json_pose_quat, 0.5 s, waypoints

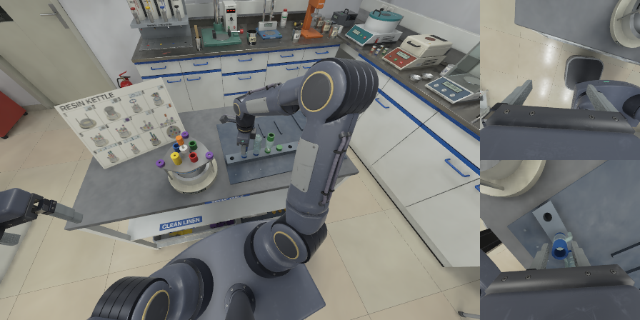R 459 -218 97, 0 0 -100, 84 -54 0, 44. L 271 340 286, 0 0 -100, 0 -100 0, 110. Base. Head -22 55. Camera 39 -27 658, 53 -22 -82, -37 -93 0
{"right": {"position": [0.459, -0.218, 0.097], "rotation": [0.001, -0.877, -0.481, -0.001], "gripper": 0.044}, "left": {"position": [0.271, 0.340, 0.286], "rotation": [0.000, 1.000, 0.000, -0.001], "gripper": 0.110}, "base": [0.000, 0.000, 0.000], "head": [-0.384, 0.960]}

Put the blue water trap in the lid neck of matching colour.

{"right": {"position": [0.458, -0.217, 0.098], "gripper": 0.007}}
